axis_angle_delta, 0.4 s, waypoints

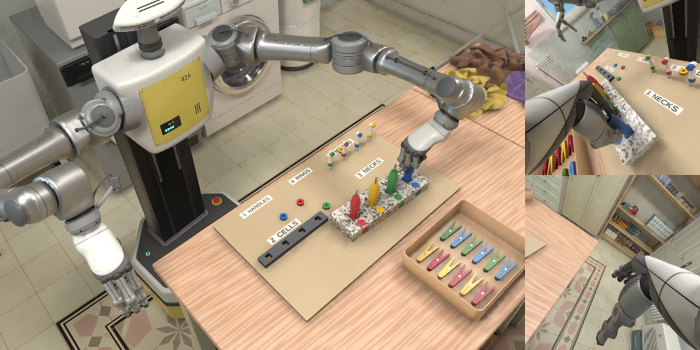R 553 -454 249, 0 0 -100, 98 -17 0, 104, tips 9 -10 133, 25 112 135, 7 113 135, -11 113 131. L 730 324 110, -2 -1 -100, 30 95 -1, 13, tips 15 -30 134, 17 -70 135, 7 -48 67, -11 -47 60. Base. Camera 1128 -572 1076, -51 45 -73, 70 71 -6

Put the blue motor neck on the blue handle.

right position: 0.0 0.1 0.1
left position: -0.1 0.2 0.0; rotation: 0.00 -0.01 1.00 39.5; gripper: 2.0; thumb: -0.1 0.4 0.0; index: 0.0 -0.4 0.0; ring: 0.0 0.1 0.0
base: 0.0 0.0 0.0
